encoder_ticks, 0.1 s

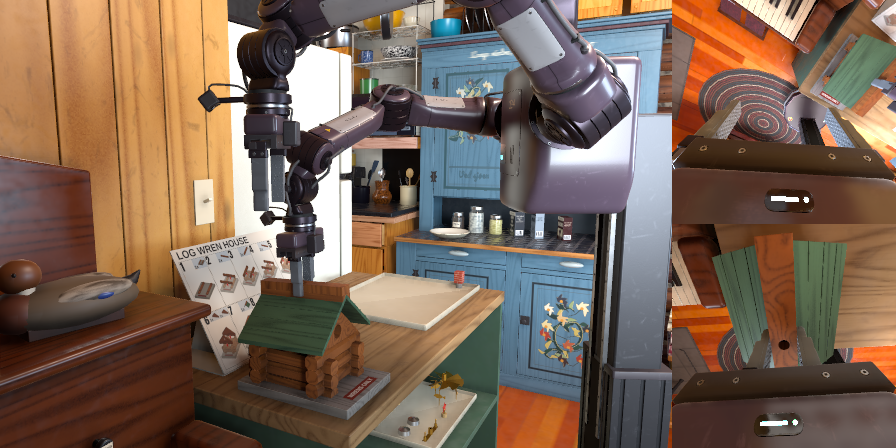R joints 98 -5 -120 60 -67 24 1, 548 29 207, -4 2 -100, -41 -91 0, 30. L joints 136 34 -140 81 -77 39 125, 553 309 421, 0 0 -100, 0 -100 0, 110. Torso joints 904. Base. Camera 384 1102 499, 9 -99 -14, -100 -9 -1
3162,1994,683,2728,1289,2323,2064,30,3596,2434,459,2971,1174,2492,3473,110,904,0,0,2048

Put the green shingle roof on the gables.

3154,1997,684,2753,1299,2282,2091,0,3596,2434,459,2971,1174,2492,3473,110,904,0,0,2048
